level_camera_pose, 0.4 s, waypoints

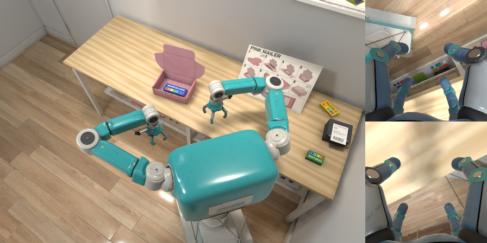R 117 1183 791, 1 100 1, -33 1 -95, 97, tips 0 -55 123, 55 0 123, 0 55 123, -55 0 123. L -199 1186 658, 0 100 0, -95 0 32, 71, tips 0 42 123, 42 0 123, 0 -42 123, -42 0 123. Base. Camera 1322, -4 84 53, 100 5 0
R529796448501600501467501405097t500500500i500500500m500500500r500500500 L450797414500600500405500532071t500500500i500500500m500500500r500500500 B500500500

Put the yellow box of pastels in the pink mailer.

R556789451501600500431501427118t500489500i512500500m500511500r489500500 L450797415500600500405500532072
